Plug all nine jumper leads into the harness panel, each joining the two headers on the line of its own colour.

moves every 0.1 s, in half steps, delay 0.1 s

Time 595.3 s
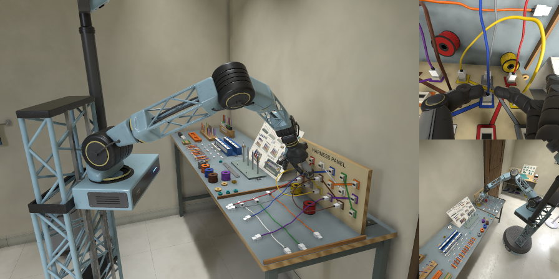C517 R609644583539591516466498594025t500475658i530621660m500523660r470621660e521527490

R469446456500522500500t500500499e463440482
R472454429501540502500t500502499m500499500e458434484
R475478405501556502500r500501499e459438494
R479496391501568502500m500499500e465446502
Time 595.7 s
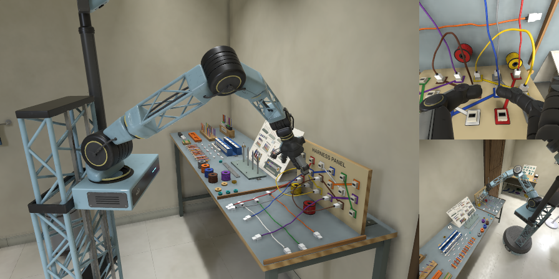C517 R603636572542591509487497599025t500475657i530625657m500523660r470624657e514517488

R483500385501572502500e469456503
R486500381501574502500e475464503
R488502381500574500500e482476503
R494500385498574501500e490486502
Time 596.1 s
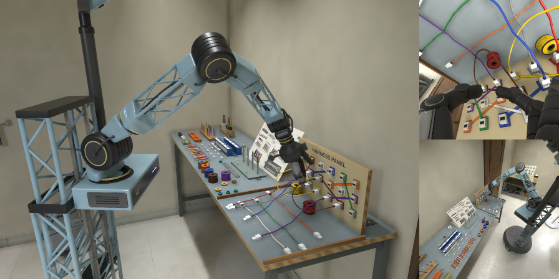C517 R600636547540591488538495592024t500475657i530625657m500523660r470625657e507506488

R499502387498574501500e498498501
R506506389500574500500e506506498
R507520393500572500500e514520497
R508544407498564501500e527538498
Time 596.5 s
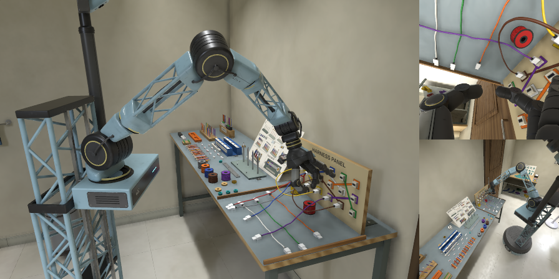C517 R599637523529591470580494559024t500475657i530625657m500523660r470625657e506505487

R512582434498548501500e543560501
R513606461498530501500e551572507
R514610480498514501500e548574510
R511590494499506498500e538562510
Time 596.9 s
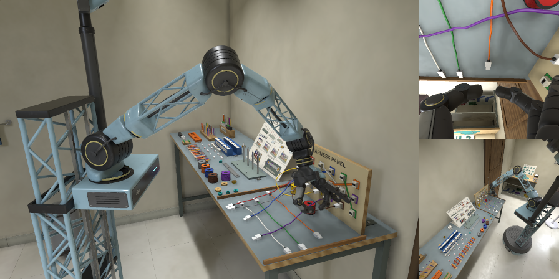C517 R602657510517591461595495531024t500475657i530625657m500523660r470625657e516520487

R506564500499502498500
R502538499
hold
hold
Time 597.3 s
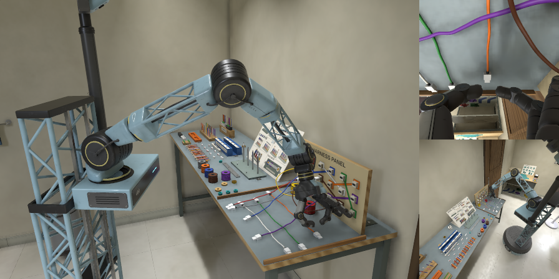C517 R603666510517590461595495530024t500475657i530625657m500523660r470625657e520526488

R500498500
hold
R500508500
R499520498500496500500
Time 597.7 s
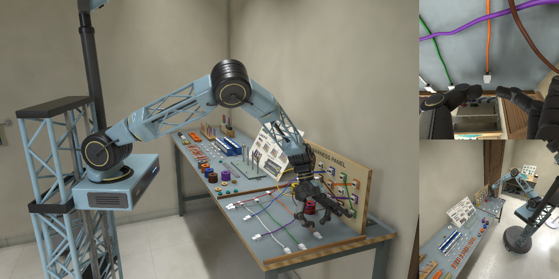C517 R603666510518590461595494530024t500475657i530625657m500523660r470625657e520526488

R497534497500494500500
R498544494500494500500
R498544494e513528495
R500532496
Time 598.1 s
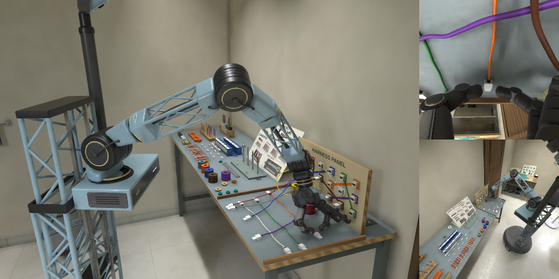C517 R602674509519590462594495533024t500475657i530625657m500523660r470625657e521529489

R500518496
R499512498i500499501
Rt500499502
Ri500499501
Rt500498503
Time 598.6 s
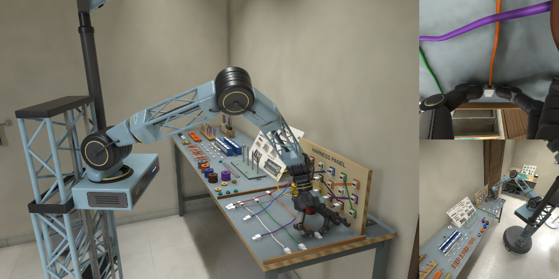C517 R602676508519590462594494533023t500476656i530626656m500523660r470625657e523532488

Rt500501502m500497500
R502512499t500503502m500495500
Rm500495500
Rm500495500
Rt500502502m500495500
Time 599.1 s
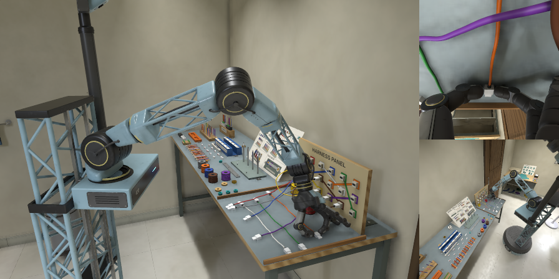C517 R602676508519590462594495533017t500478656i530626656m500518660r470625657e523532488

Rt500498502m500499500
Rt500506498i500497502m500487493r500497503
Rt500516492i500494505m500474482r500493506
Rt500523486i500492507m500465471r500493506
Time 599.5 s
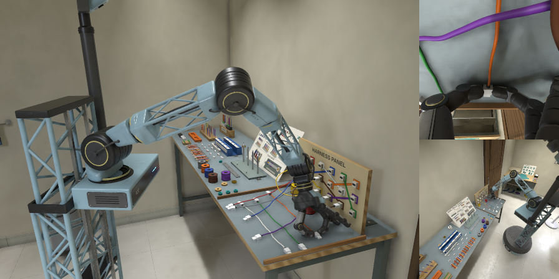C517 R602676508519591462594494533012t500479655i530625656m500514658r470622659e523532488

R502508499t500523487i500493506m500467474r500492506
R502500499t500524487i500493506m500465473r500492506
R499486498i500493506m500464473r500492506
R499472498t500523486i500493506m500464471r500492505
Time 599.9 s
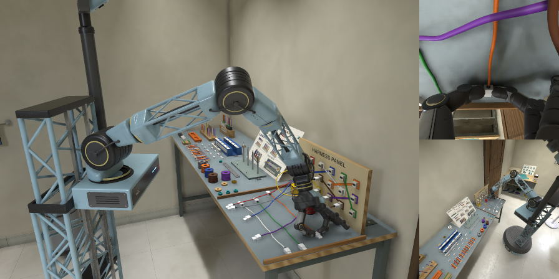C517 R603675508520590462594494534011t500481656i530622660m500515659r470612667e522531488

R500458500t500522486i500492506m500464472r500492505
R500456500t500519488i500492506m500468476r500492505
R498462501t500516491i500492506m500472481r500492505e488480492
R498476501t500513493i500492505m500476485r500492505e493488492
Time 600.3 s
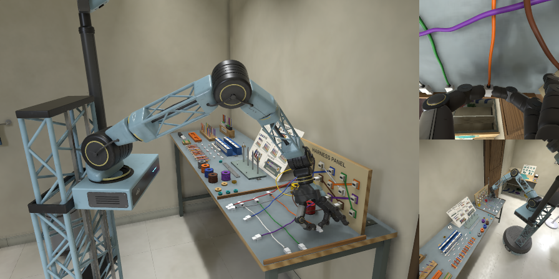C517 R602667508519590462594494533011t500481656i530612667m500515660r470603673e519526487

R502488499t500510495i500492505m500481489r500492504
Ri500492505r500496502
R500500500i500492505r500499500
hold
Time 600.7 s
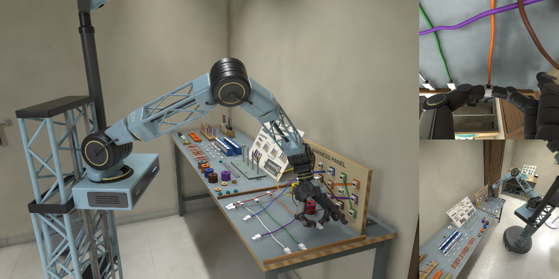C517 R603666508519590462594494533011t500480656i530602673m500515660r470596676e519525487

Ri500515489r500514491
Ri500521486r500524485
Ri500521485r500523484
Ri500513489r500517486
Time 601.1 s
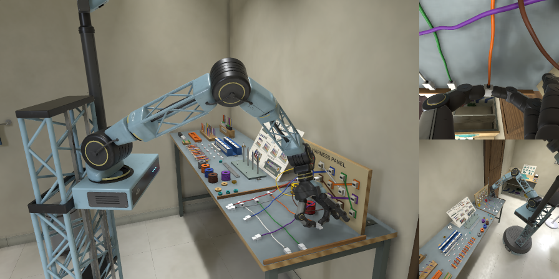C517 R602666508519590462594494533011t500480656i530620662m500515660r470618663e519525487

hold
hold
Rr500507494
hold
hold
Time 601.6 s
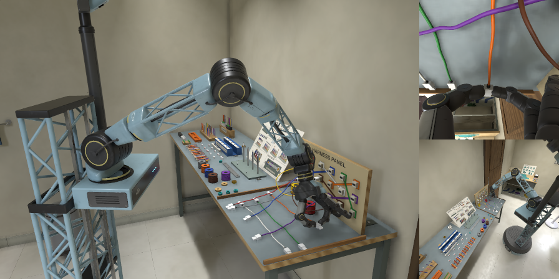C517 R602666508519590462594494533011t500480656i530621660m500515660r470624658e519525487

hold
R506496483
R513492461
R521486430497500499500
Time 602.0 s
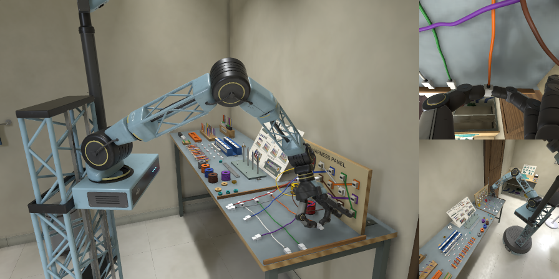C517 R604665505519590461594495533011t500480656i530621660m500515660r470626656e519525485

R528480409e486498456
R535476393e484502446
R537474382497500499500e484504444
R537466382e483500449
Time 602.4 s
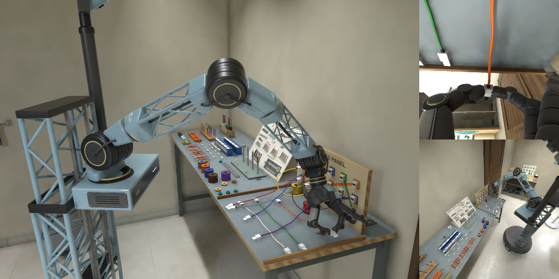C517 R610661486519590460594495533011t500480656i530621660m500515660r470626656e516525478

R537456386497500499500e480498452
R536444391e479494455
R534436396e477492455
R529420410e473482463
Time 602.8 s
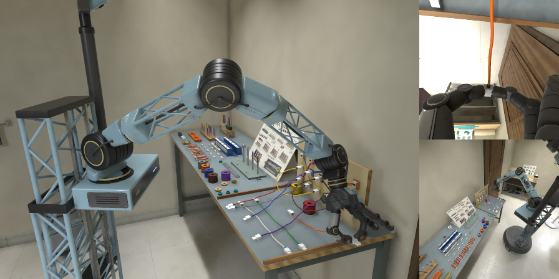C517 R618649460519589459594495534011t500480656i530621660m500515660r470626656e511524465

R523404430497498499500e471474473
R513386461497496499500
R504378494499496498500
R494374517500496500500e461438510
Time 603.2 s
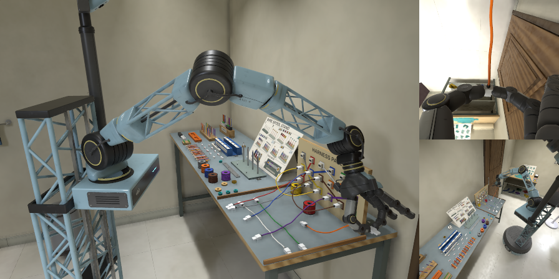C517 R621626450521589459593494536011t500480656i530621660m500515660r470626656e504515462

R491378533500492500500e460440513
R486382542500486500500e456438514
R481388552498480501500e452438516
R474396567500474500500e445436514
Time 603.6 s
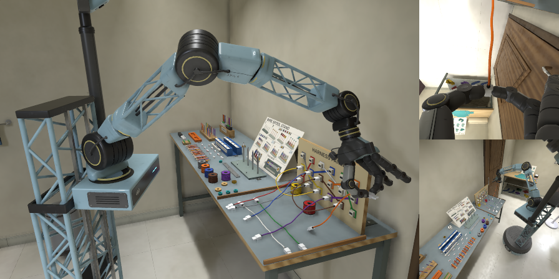C517 R619604458524589461590494543011t500480656i530621660m500515660r470626656e497505464

R464408575500468500500e438436510
R442422575501464502500
R423438573501462502500
R406454569501462502500
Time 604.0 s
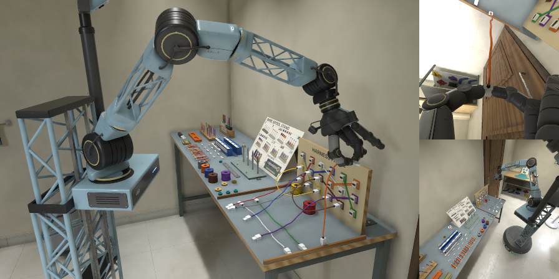C517 R607584475534589468575495566011t500480656i530621660m500515660r470626656e478487467

R398468564501464502500e398432506
R394474560503466501500e396440507
R396476558503468501500e396446513
R406480552503470501500
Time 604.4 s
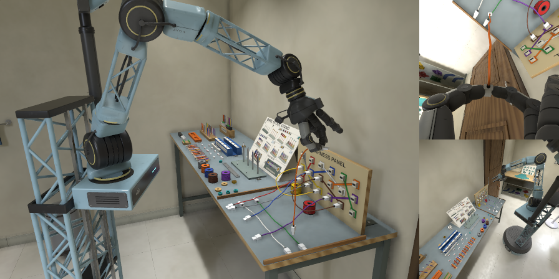C517 R586578488541588478555495583011t500480656i530621660m500515660r470626656e456473470

R419482545501474502500
R429486539501478502500
R440488533501482504500
R450488527503484503500e450480521
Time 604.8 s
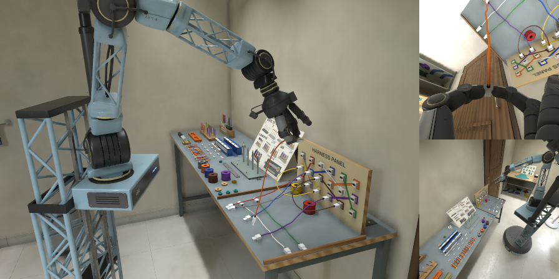C517 R570575497544588485540496591011t500480656i530621660m500515660r470626656e439465476

R457490522503486501500e454482519
R460490523503486501500e457486516
R458490524501486502500e457490512
R460492523501486502500e458494503
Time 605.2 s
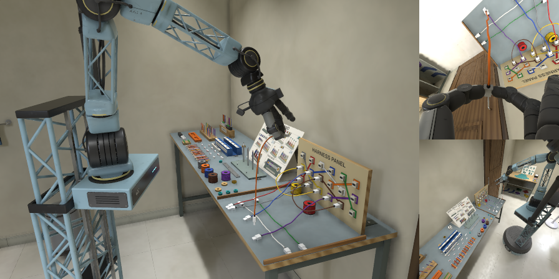C517 R561573503545589490530495595011t500480656i530621660m500515660r470626656e429462481

R460494523500484500500e464502477
R460496523500482500500e472512447
R462496523503482501500e477520427
R462496525503482501500e480522429
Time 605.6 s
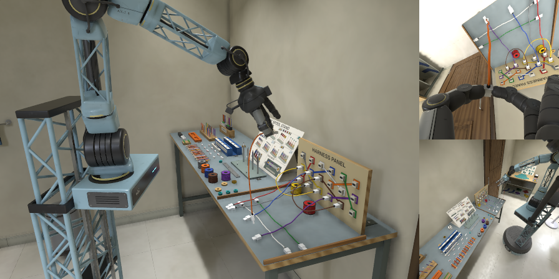C517 R554572507546589495520496598011t500480656i530621660m500515660r470626656e424462477

R458506537500470500500
R452524554500452500500
R460550558501444502500
R473570553501444502500
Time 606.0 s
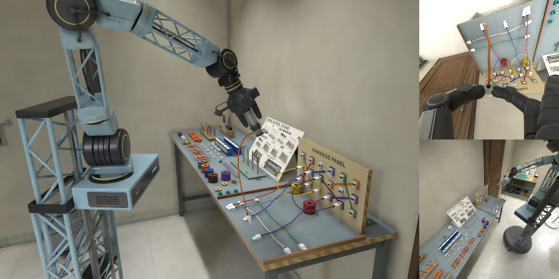C517 R544576518545589509488496599011t500480656i530621660m500515660r470626656e422470456

R499576543501458502500
R524568530503480501500
R539560520
R552546519
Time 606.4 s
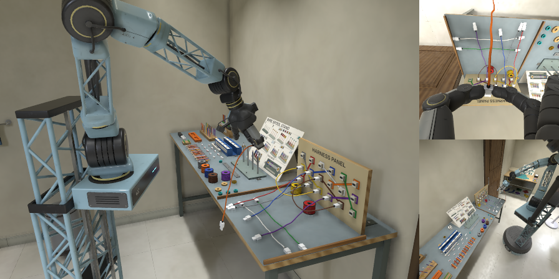C517 R547591525542589518469495595011t500480656i530621660m500515660r470626656e436475451

R563528519500500500500e577520506
R570516521e578528499
R574512522e577526506
R578512527e580524513
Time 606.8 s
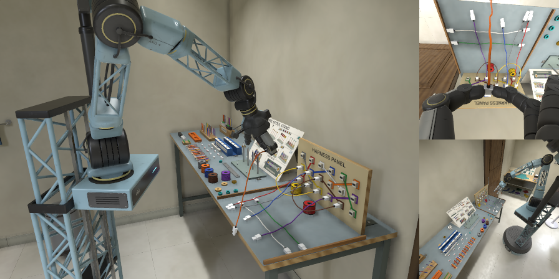C517 R561596530541589519469495595011t500480656i530621660m500515660r470626656e453480452

R584514531e583530516
R590522531e588536519
R595532531e593544521
R597542532e594550525
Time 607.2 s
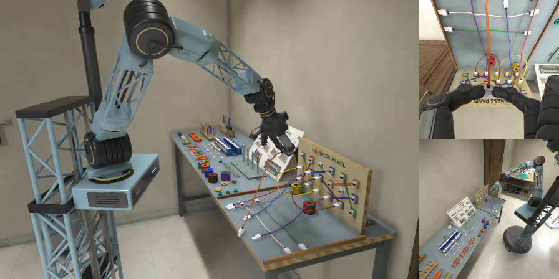C517 R580601536541589519469495595011t500480656i530621660m500515660r470626656e473489455

R595560531e598558528
R593574532499500498500e598566530
R588582531497498499500e595572531
R583588527496496501500
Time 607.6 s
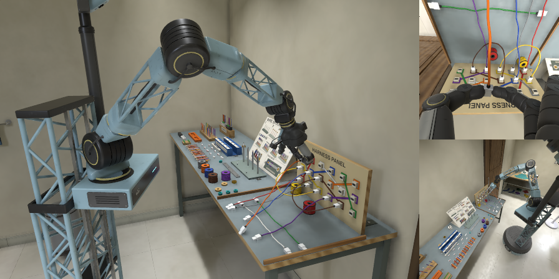C517 R597614542541590518468495595011t500480656i530621660m500515660r470626656e489499459

R572592522496494501500
R563594519494492502500
R555588516e563576526
R545574513498498501500
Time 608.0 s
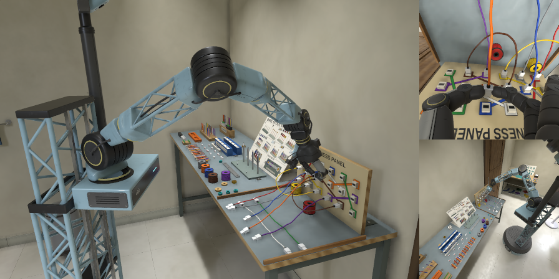C517 R613636548537591517463497593011t500480656i530621660m500515660r470626656e510521467

R533552507
R521532505
R510514503
R504504500
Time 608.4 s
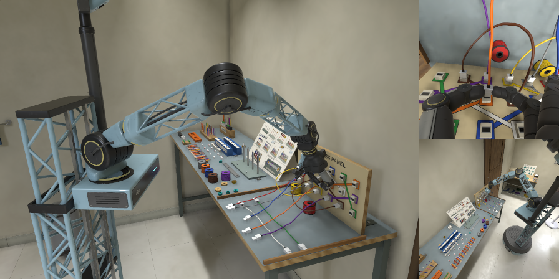C517 R618644550537591517463497593011t500480656i530621660m500515660r470626656e515528470

R502500499499500498500
hold
hold
R499500498
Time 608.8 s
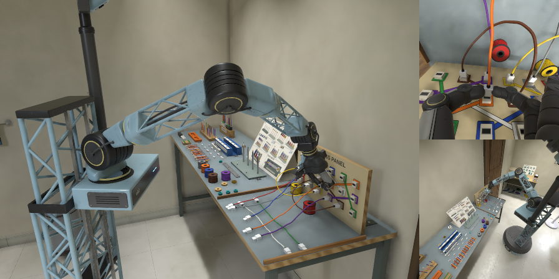C517 R618644549537591517463498593011t500480656i530621660m500515660r470626656e515528470

hold
hold
R503498501500502500500
R505498502498502501500
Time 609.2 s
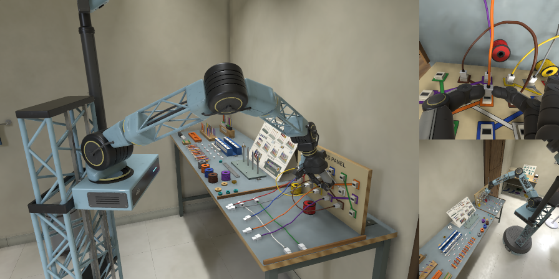C517 R618644549537591517464498593011t500480656i530621660m500515660r470626656e515528470

R510498503
R510502505
R510502503
R510504503
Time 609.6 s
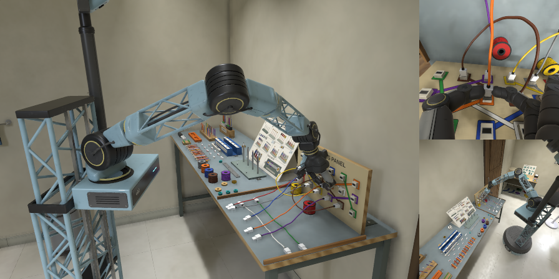C517 R620645550537592516464499593011t500480656i530621660m500515660r470626656e516529472

R510502503
R510502503
R510500503
R512500504
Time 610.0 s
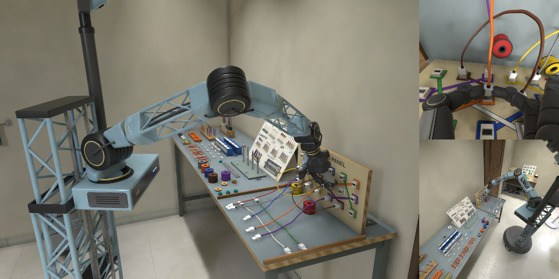C517 R622645551537592516464499593011t500480656i530621660m500515660r470626656e517530473

R514500503
R517500505
hold
hold
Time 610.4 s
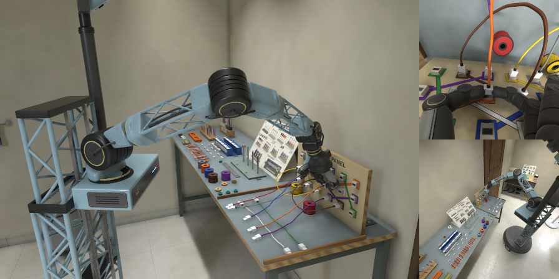C517 R624645551537591516464499593011t500480656i530621660m500515660r470626656e518532473

hold
Rt500505498i500503498m500490495
R506500500500498500500t500501500i500501500m500499500r500501500
Rt500499500m500500501
R506502500500500500500t500499500i500499501m500499500
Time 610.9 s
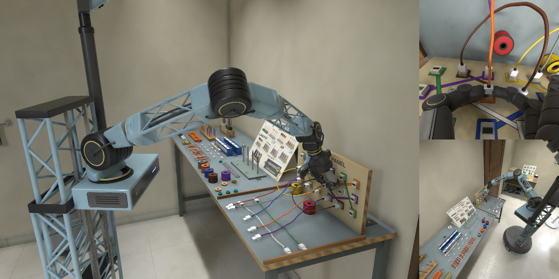C517 R624645551537591516463499593014t500480656i530623659m500517661r470626656e518532473

Rt500498500m500500499r500501499
Rr500503498
Rt500496500m500502499
Rm500502499r500501500
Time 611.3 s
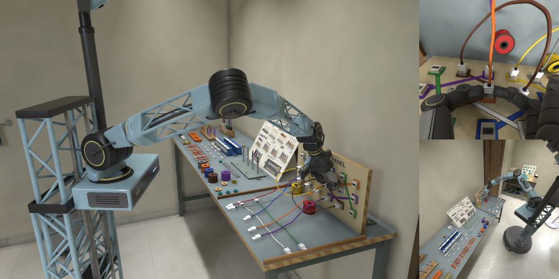C517 R625645551537591516463499593016t500478656i530622660m500518660r470628653e518532473

Rt500498500r500496504
Rt500501500r500497503
R497500499r500494506
Rr500496504
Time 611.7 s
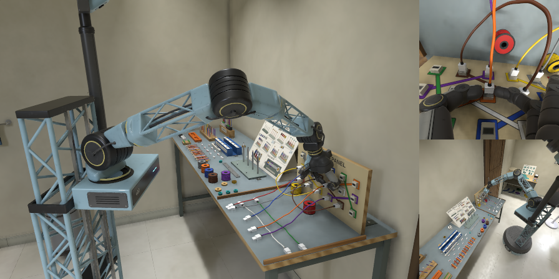C517 R625645551537591516463499593020t500476656i530622660m500519659r470628654e518532473

R492502496500502500500
R483506495500504500500m500499500e495494491
R476508494e493490492
R475506495500504500500m500500501r500501499
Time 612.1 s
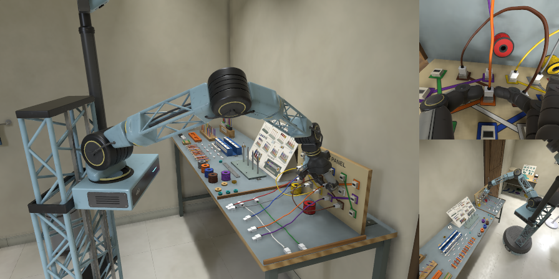C517 R621646550538591516465499593019t500477656i530622660m500519659r470624658e517531472

R482504496t500500501i500502499m500502501
R491500499i500502498
R497502499501500502500t500500501i500503498m500502500
Rt500500501r500501499
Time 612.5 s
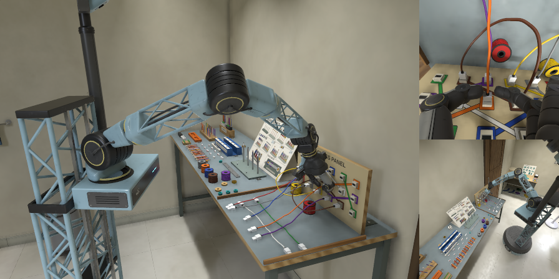C517 R619647550538591515466498594021t500477657i530622659m500521660r470624658e516529472

Ri500502498
Rt500504501i500502498m500496500
R497500499t500505500m500495500
Rt500505500m500495500
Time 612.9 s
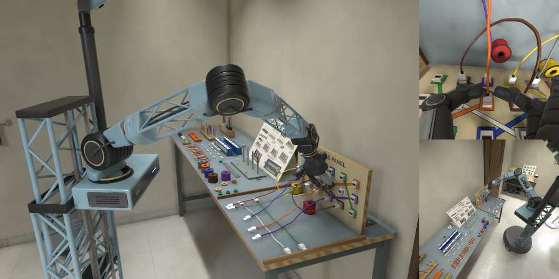C517 R619647550537591515466498594016t500479658i530624657m500518660r470623659e516529472

Rt500504500m500495500
R502498499t500503500m500495500
R503498501t500503500m500495500
R503500501t500504500m500495500
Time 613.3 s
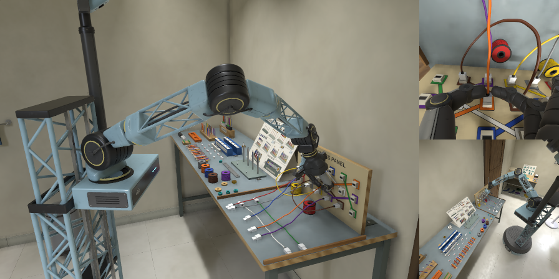C517 R619647550537591515466498594006t500483658i530625657m500513660r470623659e516529472

R503500503t500504500m500495500
R508500504t500504500m500495500
R512500504t500504498i500499501m500493496r500501499
R517500506t500514491i500494505m500477484r500498501
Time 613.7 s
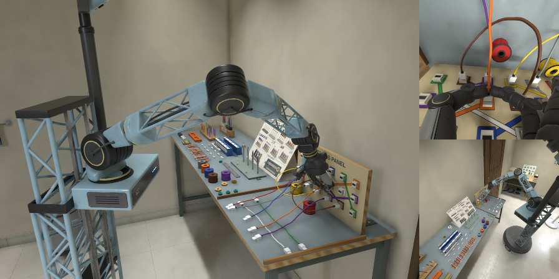C517 R620647550537592515466498594001t500485658i530625657m500510661r470623659e517529472

R522498509t500522484i500493506m500466472r500495504
R525496510t500524482i500492506m500463468r500492506
R525496510t500523484i500492506m500464470r500494505
R528494511i500492506r500495504
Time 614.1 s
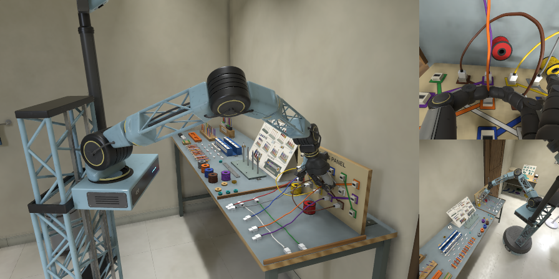C517 R621647550537592515466498594000t500488655i530617663m500509658r470613667e517530473

R528494511i500492505r500498501
R530494512i500492505r500498501
Ri500492505
Ri500492505r500502499
